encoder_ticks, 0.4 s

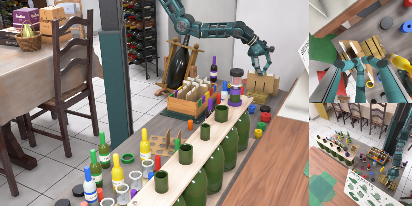R joints 21 26 69 18 -44 149, 619 -184 127, 23 -13 -97, -97 -3 -23, 0, tips 0 -6 151, 9 5 152, -5 3 152. Torso joints 721. Base. Camera 181 -1754 751, -5 89 -44, 100 4 -4
2282,2345,2835,2248,1546,3739,0,0,-6,151,9,5,152,-5,3,152,721,0,0,2048

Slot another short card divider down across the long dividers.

2288,2357,3024,2212,1351,3802,30,0,17,136,-23,-13,126,24,-13,125,721,0,0,2048
